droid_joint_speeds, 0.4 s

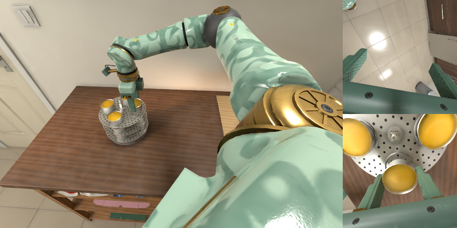R joints 103 56 -115 91 -110 88 -25, 485 -359 187, -1 -1 -100, 55 -84 0, 54. L joints 134 24 -127 114 158 -113 108, 350 208 328, -19 48 -86, 4 88 48, 110. Torso joints 425. Base. Head -53 46. Camera 88 -65 614, 42 -56 -72, -80 -60 0

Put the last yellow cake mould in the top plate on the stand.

[-0.11, -0.03, 0.01, -0.04, -0.01, -0.11, 0.04, 0.57, 0.00, 0.00, 0.00, 0.00, 0.00, 0.00, 0.00, 0.00, 0.000, 0.000, 0.000, 0.000, 0.00, 0.00]
